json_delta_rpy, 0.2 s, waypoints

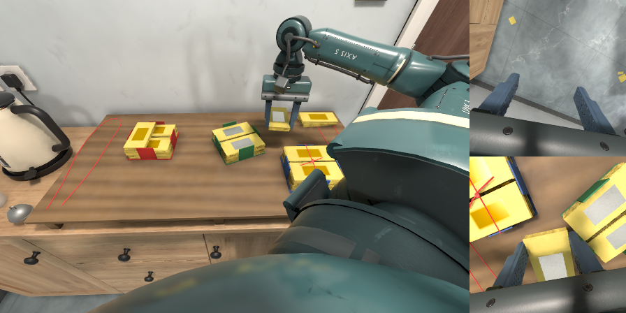R 316 -460 963, -6 6 -100, 79 61 -1, 55. L 248 398 1042, -1 0 -100, -87 50 1, 76. Base. Head -45 45. Camera 87 -58 1278, 50 -50 -71, -71 -71 0

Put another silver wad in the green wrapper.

{"right": {"position": {"x": 37.1, "y": 52.2, "z": -11.5}, "rotation": {"roll": 1.9, "pitch": 1.3, "yaw": 27.1}, "grip": 0.48}, "left": {"position": {"x": 0.2, "y": 0.3, "z": -0.2}, "rotation": {"roll": 0.1, "pitch": 0.3, "yaw": -0.2}}, "base": {"forward": 0.0, "left": -0.1, "turn_left": 0.0}, "head": {"pan": 0.1, "tilt": 0.0}}
